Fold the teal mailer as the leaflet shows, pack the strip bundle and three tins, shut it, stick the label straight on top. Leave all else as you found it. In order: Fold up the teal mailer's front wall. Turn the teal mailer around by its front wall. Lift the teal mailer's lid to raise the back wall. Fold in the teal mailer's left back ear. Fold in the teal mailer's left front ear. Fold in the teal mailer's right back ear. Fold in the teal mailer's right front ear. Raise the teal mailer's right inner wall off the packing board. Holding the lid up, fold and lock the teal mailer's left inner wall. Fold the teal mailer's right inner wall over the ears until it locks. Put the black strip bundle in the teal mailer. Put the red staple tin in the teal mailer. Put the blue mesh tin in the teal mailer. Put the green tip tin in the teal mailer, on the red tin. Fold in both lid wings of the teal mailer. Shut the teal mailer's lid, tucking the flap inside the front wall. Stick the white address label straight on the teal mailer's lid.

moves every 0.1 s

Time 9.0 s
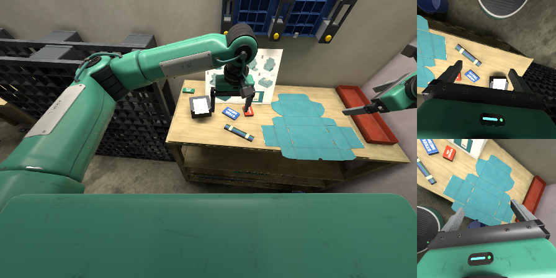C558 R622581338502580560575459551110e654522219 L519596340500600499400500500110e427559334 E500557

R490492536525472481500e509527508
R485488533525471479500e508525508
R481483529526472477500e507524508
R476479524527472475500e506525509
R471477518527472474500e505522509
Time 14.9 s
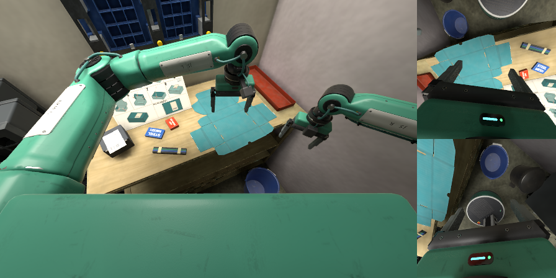C558 R589627324494600495589503454110e654555265 L519596340500600499400500500110e423559330 E500557

B523476431
B521478437
B518481445
B515485455
B512489466
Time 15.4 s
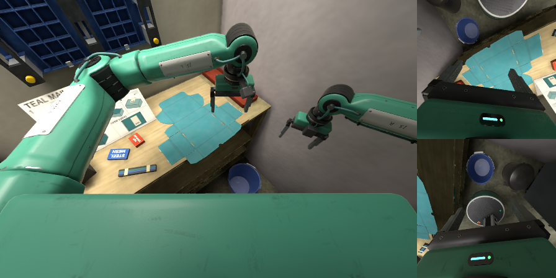C558 R589627324494600495589503454110e654555263 L518596340500600499400500500110e424559332 E500557

B508493478
B503496489
hold
hold
hold
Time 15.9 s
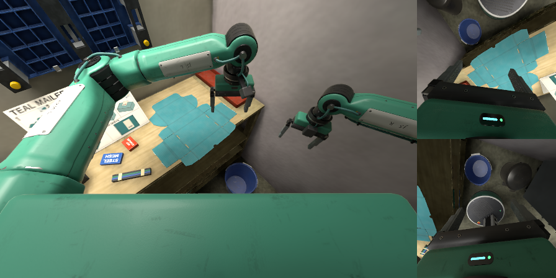C558 R589626325494600495589503454110e657555263 L519596340500600499400500500110e427559334 E500557

hold
R494501503499501500460 L498506499501503501490e498495500
R486502508499501501460 L494513498501506503500e495490500
R473504516498502502460 L488525497502512505500e496494500
R462507523496504503478 L483538497503518507500e495508499
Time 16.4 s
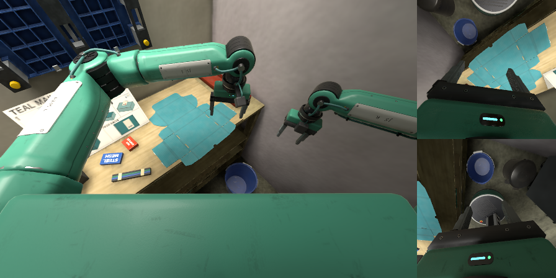C558 R581628330492599492587503452061e654555270 L515603340494600502401494513100e426556335 E500557

R451510530495505503500 L479550496505523510500
R444512534494505504500 L477558495506526512500
R441514535494505504500 L476562494506528512500
R441512536495506504500 L477558494505528512500
R441511535495506505500 L479552494505525511500
